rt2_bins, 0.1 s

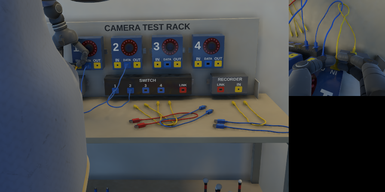R 991 -68 972, 10 -27 -96, 11 96 -26, 3, tips 0 -15 160, 15 9 161, -15 12 161. Camera -501 -284 1294, 95 -5 -30, -6 -100 -3

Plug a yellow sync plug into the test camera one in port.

0 128 128 128 128 128 128 250 128 126 128 128 130 128 128 130 128
